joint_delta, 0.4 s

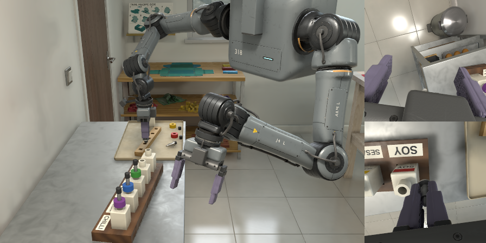R joints 45 81 -76 123 -66 -22 -18, 287 -391 1029, 0 0 -100, -59 -81 0, 11. L joints 13 17 -24 118 40 -110 19, 489 220 1142, 33 1 -94, 50 -85 16, 94. Torso joints 639. Camera 966 874 1640, -52 -77 -36, -82 57 -1

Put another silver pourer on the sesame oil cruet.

R639333436464388501502489 L500500501500500499499500
